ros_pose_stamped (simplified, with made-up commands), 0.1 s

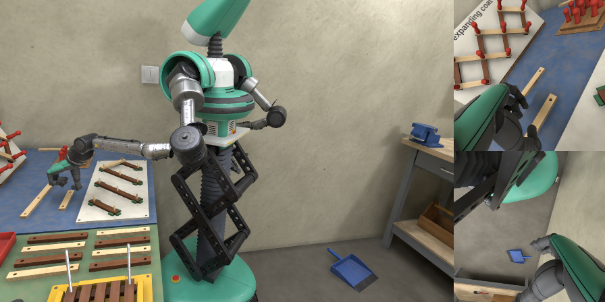R -55 -261 -18, -94 -18 -28, 29 -4 -95, 96, tips 15 -12 123, 21 106 124, 4 106 125, -13 107 122, -28 104 102. L 303 498 49, 2 0 -100, -98 -19 -2, 18, tips 17 -23 106, 17 -69 107, 6 -43 74, -10 -41 66, -22 -40 60. Base. Camera -528 1099 557, 36 -87 -34, -91 -41 9
right_pose: {position: {x: -0.0554, y: -0.2615, z: -0.0179}, orientation: {x: -0.540, y: -0.592, z: 0.479, w: 0.360}}
right_gripper: {position: 0.0960}
right_thumb: {thumb_x: 0.0150, thumb_y: -0.0120, thumb_z: 0.1231}
right_index: {index_x: 0.0211, index_y: 0.1057, index_z: 0.1242}
right_middle: {middle_x: 0.0040, middle_y: 0.1064, middle_z: 0.1253}
right_ring: {ring_x: -0.0125, ring_y: 0.1067, ring_z: 0.1216}
right_little: {little_x: -0.0281, little_y: 0.1044, little_z: 0.1022}
left_pose: {position: {x: 0.3029, y: 0.4976, z: 0.0490}, orientation: {x: -0.772, y: 0.636, z: -0.007, w: 0.006}}
left_gripper: {position: 0.0181}
left_thumb: {thumb_x: 0.0166, thumb_y: -0.0231, thumb_z: 0.1062}
left_index: {index_x: 0.0172, index_y: -0.0690, index_z: 0.1074}
left_middle: {middle_x: 0.0064, middle_y: -0.0434, middle_z: 0.0740}
left_ring: {ring_x: -0.0097, ring_y: -0.0406, ring_z: 0.0658}
left_little: {little_x: -0.0215, little_y: -0.0395, little_z: 0.0596}
base: {forward: 0.0000, left: 0.0000, turn_left: 0.000}

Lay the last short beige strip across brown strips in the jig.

right_pose: {position: {x: -0.0553, y: -0.2615, z: -0.0178}, orientation: {x: -0.540, y: -0.592, z: 0.479, w: 0.360}}
right_thumb: {thumb_x: 0.0149, thumb_y: -0.0120, thumb_z: 0.1231}
right_index: {index_x: 0.0211, index_y: 0.1056, index_z: 0.1243}
right_middle: {middle_x: 0.0039, middle_y: 0.1063, middle_z: 0.1253}
right_ring: {ring_x: -0.0126, ring_y: 0.1067, ring_z: 0.1216}
left_pose: {position: {x: 0.3039, y: 0.4987, z: 0.0467}, orientation: {x: -0.824, y: 0.566, z: -0.006, w: 0.007}}
left_gripper: {position: 0.0190}
left_thumb: {thumb_x: 0.0176, thumb_y: -0.0241, thumb_z: 0.1062}
left_index: {index_x: 0.0172, index_y: -0.0700, index_z: 0.1073}
left_middle: {middle_x: 0.0064, middle_y: -0.0442, middle_z: 0.0745}
left_ring: {ring_x: -0.0097, ring_y: -0.0409, ring_z: 0.0656}
left_little: {little_x: -0.0214, little_y: -0.0397, little_z: 0.0596}
base: {forward: 0.0001, left: 0.0000, turn_left: 0.000}
